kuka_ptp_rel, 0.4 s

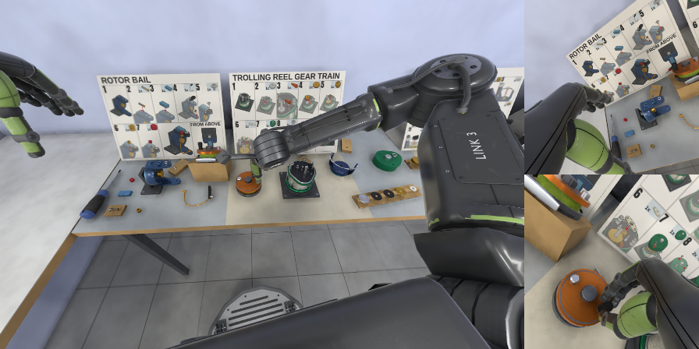R joints 108 30 -117 119 58 -70 104, 461 -83 59, -3 3 -100, 100 -8 -3, 8, tips 15 33 124, 24 57 126, 6 57 126, -10 41 61, -22 40 55. L joints 106 59 -59 114 86 -106 52, 416 261 329, 0 0 -100, -100 0 0, 96, tips 15 12 123, 21 -106 124, 4 -106 125, -13 -107 122, -28 -104 102. Torso joints 329. Base. Camera 98 -16 495, 64 -14 -75, -22 -98 0

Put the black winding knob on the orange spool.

R: PTP_REL {A1 -0.67, A2 -2.87, A3 1.28, A4 -0.76, A5 2.56, A6 -6.39, A7 7.86}
R: GRIP(0.0)
L: PTP_REL {A1 0.03, A2 -0.04, A3 0.00, A4 0.02, A5 0.01, A6 -0.04, A7 0.05}
